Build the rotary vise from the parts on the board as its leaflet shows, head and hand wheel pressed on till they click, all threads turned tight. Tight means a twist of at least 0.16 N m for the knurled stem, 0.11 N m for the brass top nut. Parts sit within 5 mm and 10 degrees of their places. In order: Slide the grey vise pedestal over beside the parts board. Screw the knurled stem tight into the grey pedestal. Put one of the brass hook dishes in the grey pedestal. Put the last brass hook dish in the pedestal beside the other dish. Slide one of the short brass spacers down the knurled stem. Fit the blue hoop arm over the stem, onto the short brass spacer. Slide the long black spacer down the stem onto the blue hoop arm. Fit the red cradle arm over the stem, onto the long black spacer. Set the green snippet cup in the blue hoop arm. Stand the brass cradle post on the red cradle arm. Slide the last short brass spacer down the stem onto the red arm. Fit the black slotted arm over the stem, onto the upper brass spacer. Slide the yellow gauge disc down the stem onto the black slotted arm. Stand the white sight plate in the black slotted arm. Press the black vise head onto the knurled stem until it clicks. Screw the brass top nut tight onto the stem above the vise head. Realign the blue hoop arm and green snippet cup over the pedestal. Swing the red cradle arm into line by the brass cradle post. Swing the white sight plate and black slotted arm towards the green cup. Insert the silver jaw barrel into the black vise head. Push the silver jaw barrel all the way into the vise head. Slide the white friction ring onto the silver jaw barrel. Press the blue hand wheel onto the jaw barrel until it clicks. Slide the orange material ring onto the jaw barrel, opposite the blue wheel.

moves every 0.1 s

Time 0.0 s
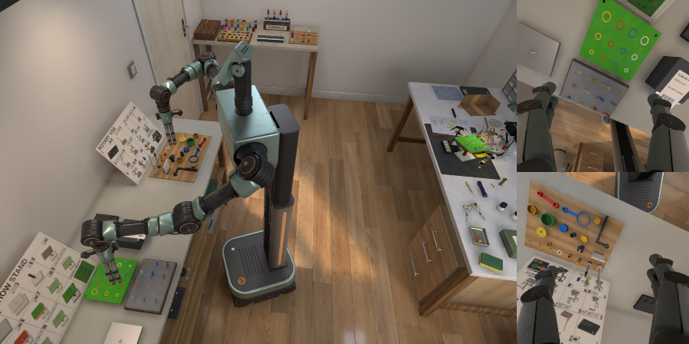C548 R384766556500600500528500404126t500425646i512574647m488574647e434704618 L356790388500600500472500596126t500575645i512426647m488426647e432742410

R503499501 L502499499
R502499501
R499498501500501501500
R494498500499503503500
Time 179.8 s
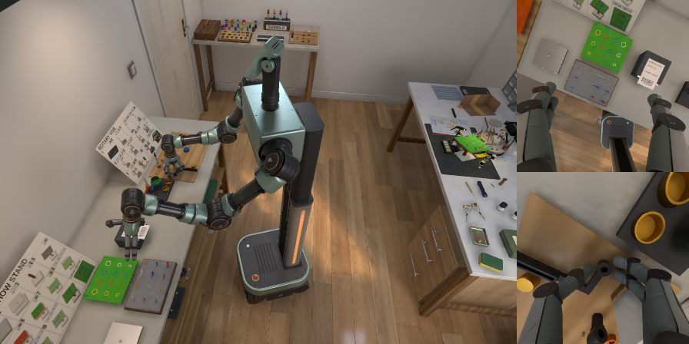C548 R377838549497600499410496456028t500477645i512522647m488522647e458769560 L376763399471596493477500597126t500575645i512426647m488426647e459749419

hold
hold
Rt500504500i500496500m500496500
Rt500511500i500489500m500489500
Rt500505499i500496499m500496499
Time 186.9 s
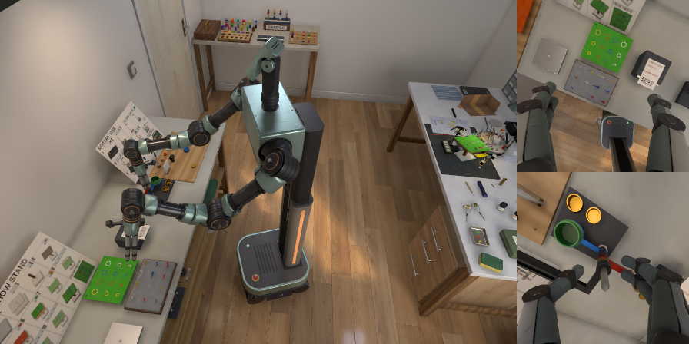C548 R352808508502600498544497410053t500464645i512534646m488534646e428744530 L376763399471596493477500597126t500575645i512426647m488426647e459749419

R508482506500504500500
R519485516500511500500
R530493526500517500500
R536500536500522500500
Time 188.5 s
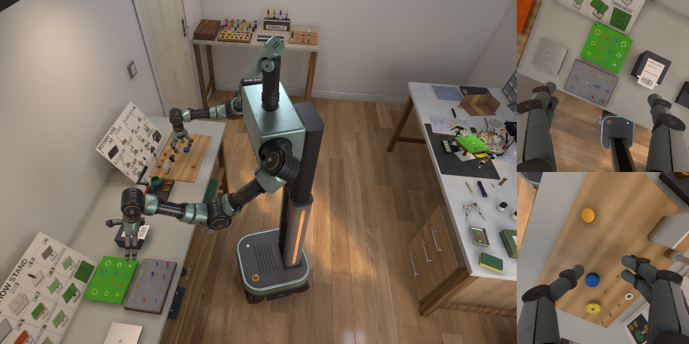C548 R387820583499600499408498461053t500464645i512534646m488534646e467758595 L376763399471596493477500597126t500575645i512426647m488426647e459749419

R493515558500532500500
R488514558500531500500
R485513554501528501500
R484511549501524501500
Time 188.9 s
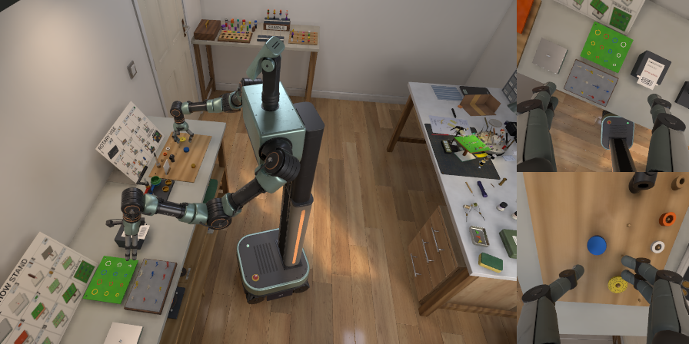C548 R382826609499600499400499507053t500464645i512534646m488534646e461752599 L376763400471596493477500597126t500575645i512426647m488426647e459749419

R485509540501519500500
R488506528501514500500
R492503516501509500500
R496500506501504501500
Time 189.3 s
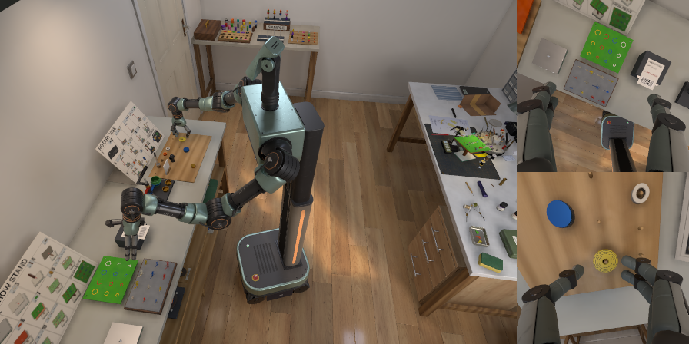C548 R377830623499600499405499530053t500464645i512534646m488534646e449747595 L376763400471596493477500597126t500575645i512426647m488426647e459749419

R500499501
hold
hold
hold
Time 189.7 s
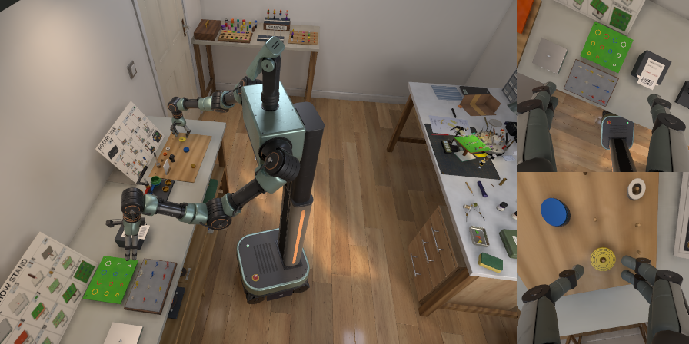C548 R377830623498600500405498531053t500464645i512534646m488534646e448747595 L376763400471596493477500597126t500575645i512426647m488426647e459749419

hold
R501498497
R501498497
hold
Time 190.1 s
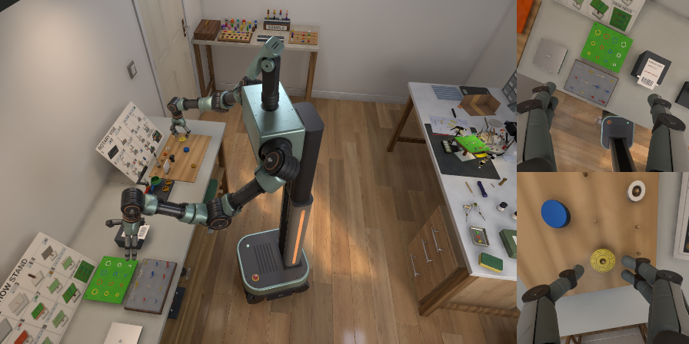C548 R376830623498600500405498531053t500464645i512534646m488534646e448747595 L376763399471596493477500597126t500575645i512426647m488426647e459749419

hold
R502506499501500500500
R502513499
R502515498
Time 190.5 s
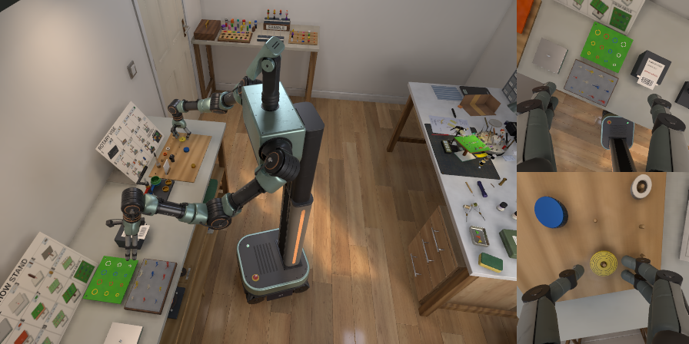C548 R376834623498600501405498531053t500464645i512534646m488534646e447747593 L376763400471596493477500597126t500575645i512426647m488426647e459749419

R501512499
R501506499
R502501499
hold
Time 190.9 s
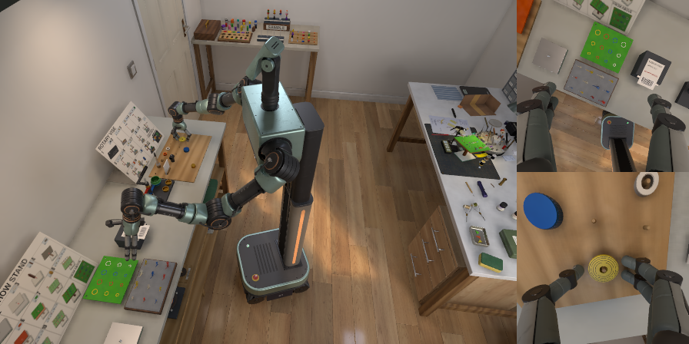C548 R376837623498600501405498531053t500464645i512534646m488534646e444747590 L376763399471596493477500597126t500575645i512426647m488426647e459749419

hold
hold
hold
R502497500
hold
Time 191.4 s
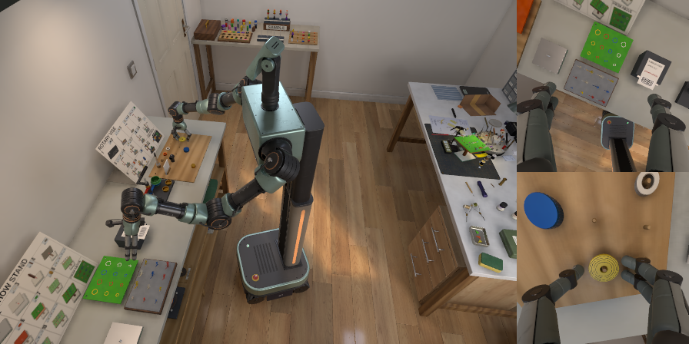C548 R376837623498600501405498531053t500464645i512534646m488534646e444747590 L376763399471596493477500597126t500575645i512426647m488426647e459749419

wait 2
Rt500508500i500492500m500492500
Rt500512500i500489500m500489500
Rt500501500i500499500m500499500
Rt500504499i500497499m500497499
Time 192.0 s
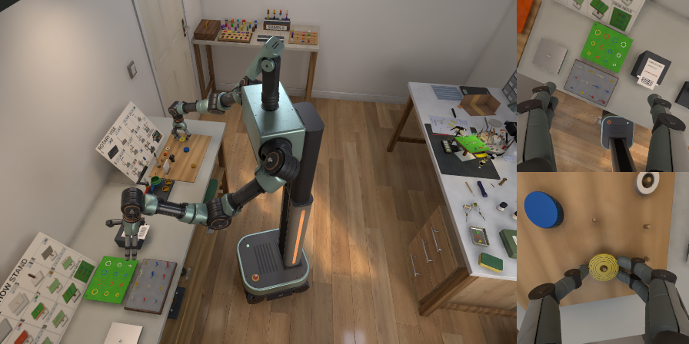C548 R377837623498600501405498531039t500471645i512528647m488527646e444747591 L376763399471596493477500597126t500575645i512426647m488426647e459749419

Rt500508498i500494499m500495499
Rt500513497i500490498m500490498
Rm500492499
Ri500490498m500492499
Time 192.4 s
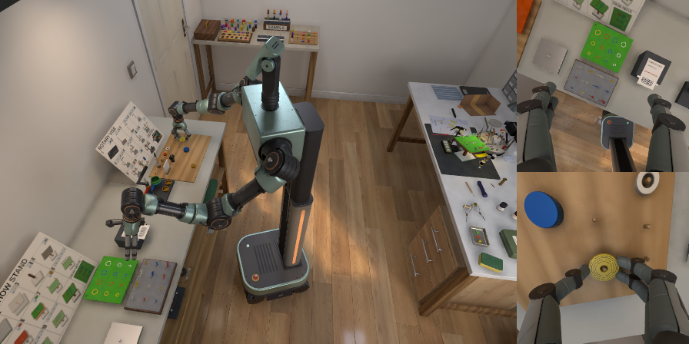C548 R377837623498600501405498531036t500473645i512527646m488526646e444747591 L376763400471596493477500597126t500575645i512426647m488426647e459749419

hold
Rt500511497
hold
hold
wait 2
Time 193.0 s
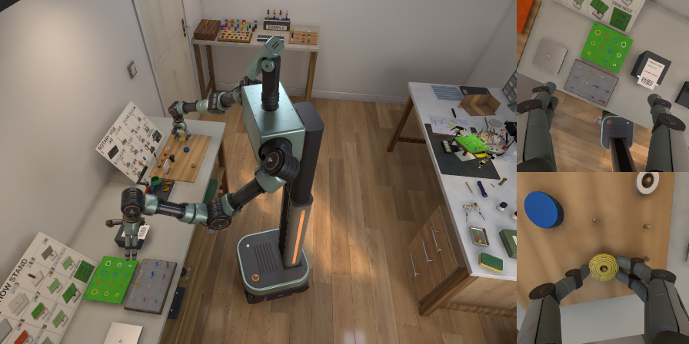C548 R377837623498600501405498531036t500473645i512527646m488526646e444747591 L376763399471596493477500597126t500575645i512426647m488426647e459749419

R501494499
R501485499
R500477493500498500500
R499472481500495500500
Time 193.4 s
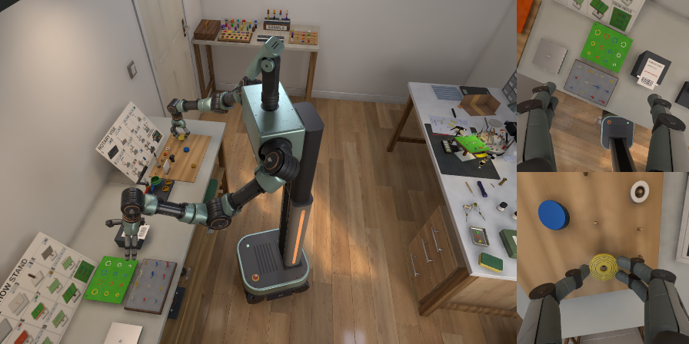C548 R376831621498600501404498528036t500473645i512527646m488526646e448748593 L376763400471596493477500597126t500575645i512426647m488426647e459749419

R496470467500492500500
R494471455500490500500
R492474447500488500500
R491476444500486500500
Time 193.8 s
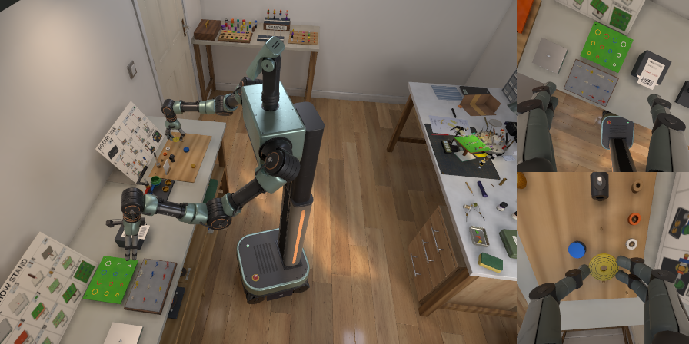C548 R372819601498600501401498512036t500473645i512527646m488526646e453752593 L376763399471596493477500597126t500575645i512426647m488426647e459749419

R490477443499485499500
R490478444499485499500
R490478444500485500500
R491479444500484500500
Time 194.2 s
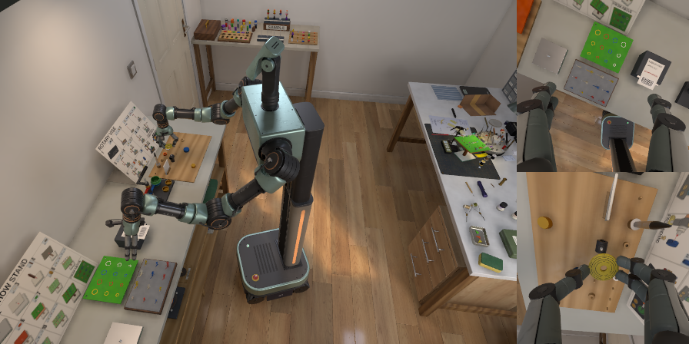C548 R367810577498600501401498489036t500473645i512527646m488526646e449757582 L376763400471596493477500597126t500575645i512426647m488426647e459749419

R491479442500484500500
R490480443500484500500
R490481442500484500500
R490481442500484500500
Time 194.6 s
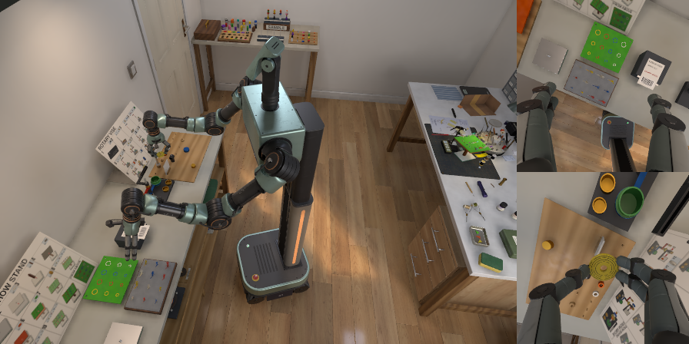C548 R362802552498600500406498466036t500473645i512527646m488526646e442759564 L376763399471596493477500597126t500575645i512426647m488426647e459749419

R490482442499484500500
R491483443499485500500
R491484444500486500500
R491485442500486500500
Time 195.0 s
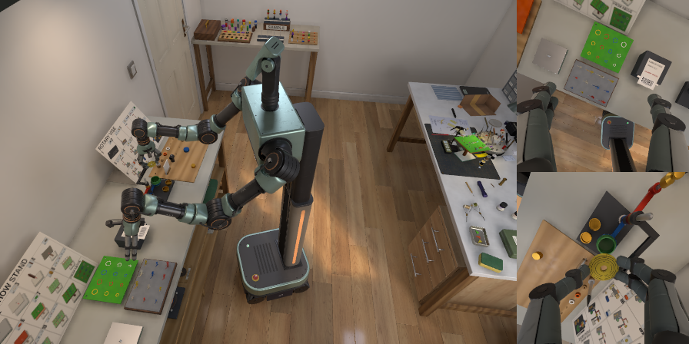C548 R357795527498600499416498446036t500473645i512527646m488526646e435755545 L376763399471596493477500597126t500575645i512426647m488426647e459749419

R491488445500488500500
R492492450500489500500
R494499463500492500500
R497507480500495501500
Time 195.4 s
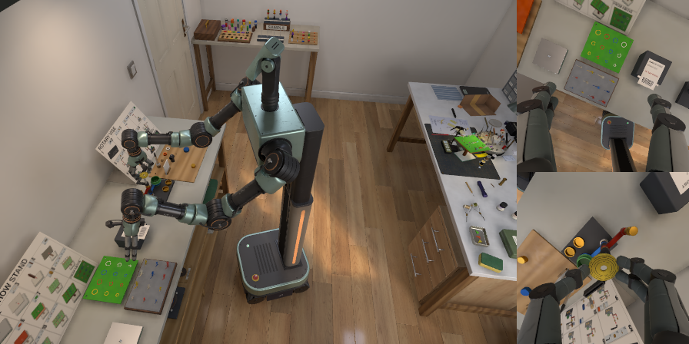C548 R353794508499600500425499434036t500473645i512527646m488526646e430746530 L376763399471596493477500597126t500575645i512426647m488426647e459749419

R500509493
R502505499
hold
R501499501
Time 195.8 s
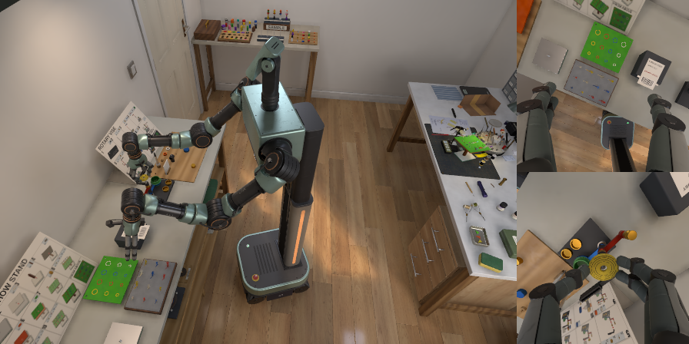C548 R353796507498600499426498433036t500473645i512527646m488526646e431746529 L376763399471596493477500597126t500575645i512426647m488426647e459749419

hold
R501499501
R500501503t500510498m500492498
R500503504
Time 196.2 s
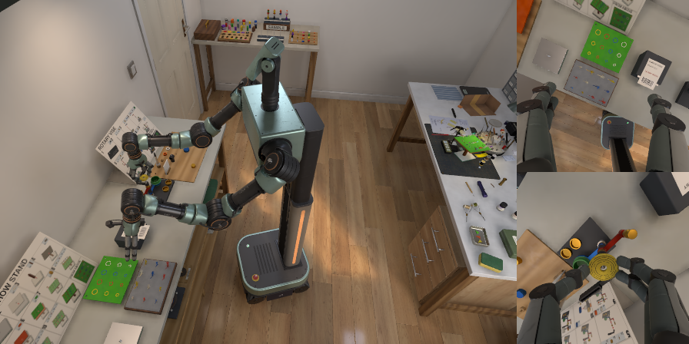C548 R353797507498600499425498433036t500473645i512527646m488526646e431746529 L376763399471596493477500597126t500575645i512426647m488426647e459749419

R501505503
R502510501499499500500
R502516501
R501518500500500501500
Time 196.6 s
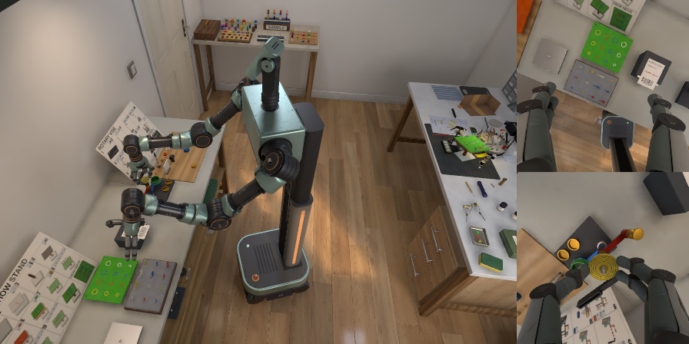C548 R353802508498600499426498433036t500473645i512527646m488525646e431747530 L376763399471596493477500597126t500575645i512426647m488426647e459749419

R502517500
R502512500
hold
hold
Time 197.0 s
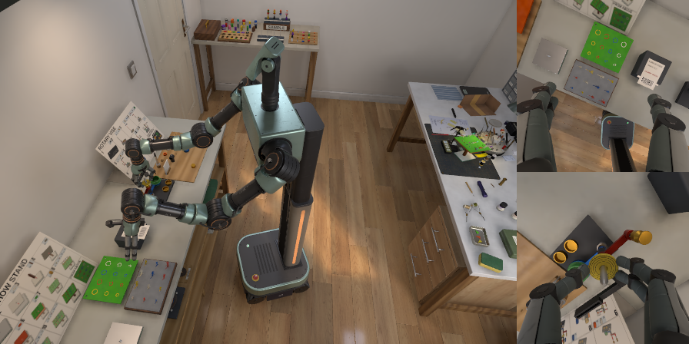C548 R353807508498600499426498433036t500473645i512526646m488525646e431747530 L376763399471596493477500597126t500575645i512426647m488426647e459749419

hold
hold
hold
R502500501
hold
